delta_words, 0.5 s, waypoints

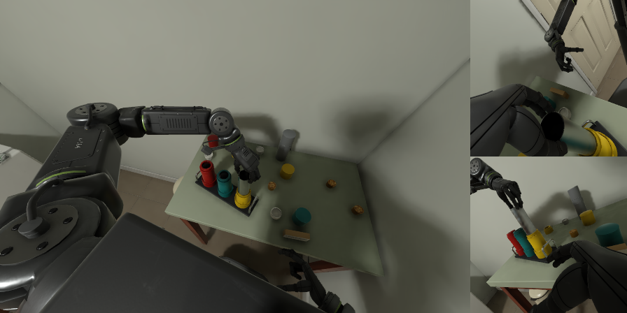R 136 574 26, -92 34 20, 22 0 98, 76, tips 13 -5 105, 20 83 105, 5 84 105, -9 34 55, -18 33 50. L 34 452 275, 2 100 1, -79 1 61, 37, tips 13 -12 105, 20 -61 105, 5 -62 105, -8 -35 47, -18 -35 43. Base. Head 23 52. Camera 676, 0 78 62, 100 0 0

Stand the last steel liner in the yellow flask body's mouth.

R near 1t501500499m500500500r500500499l500500500 L down 8 tipaway 0 close 15t501487498i499506498m500506498r500500500l500500500 B500500500
